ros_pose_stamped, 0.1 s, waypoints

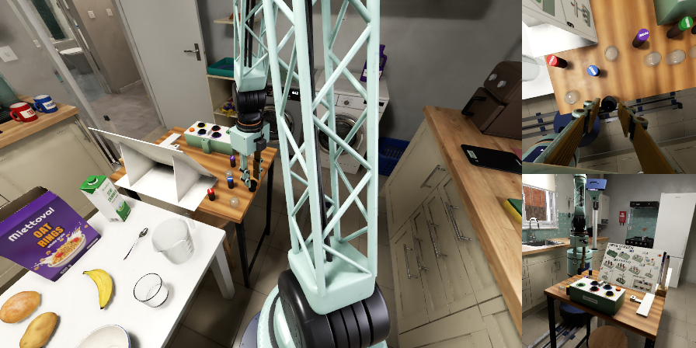R 490 -237 74, 0 0 -100, 9 -100 0, 46. Base. Camera 40 152 659, 52 -51 -69, -70 -71 0
pose: {position: {x: 0.4902, y: -0.2365, z: 0.0736}, orientation: {x: -0.999, y: -0.044, z: 0.001, w: 0.002}}
gripper: {position: 0.0464}
base: {forward: 0.0000, left: 0.0000, turn_left: 0.000}

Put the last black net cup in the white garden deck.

pose: {position: {x: 0.4902, y: -0.2365, z: 0.0646}, orientation: {x: -0.999, y: -0.043, z: 0.003, w: 0.002}}
base: {forward: 0.0000, left: -0.0002, turn_left: 0.000}
